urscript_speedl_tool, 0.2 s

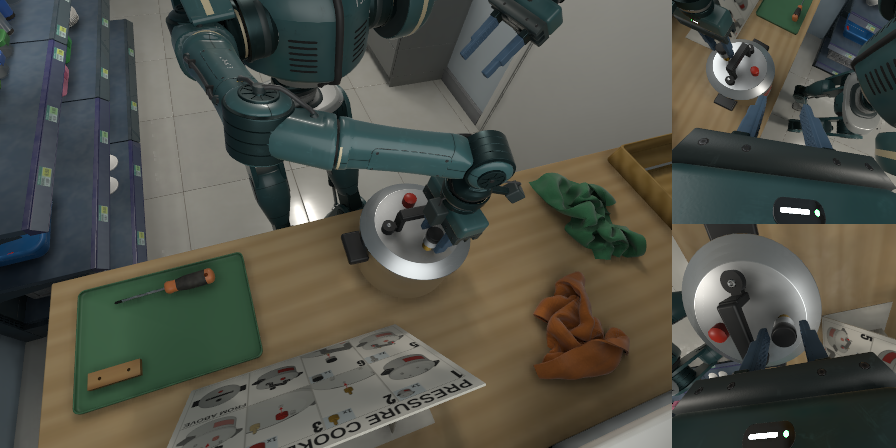R 222 539 307, -1 100 0, 32 1 -95, 42. L 282 354 566, -58 74 -34, -51 0 86, 48. Base. Camera 1552, 6 86 51, 100 -7 0

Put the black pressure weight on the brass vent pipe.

speedl(in_tool([-0.022, -0.001, -0.096, 0.00, 0.00, 0.00]), a=5) # right
rq_move(157) # right
speedl(in_tool([0.000, 0.000, 0.000, 0.00, 0.00, 0.00]), a=5) # left
rq_move(144) # left
set_base([0.000, 0.000, 0.00])
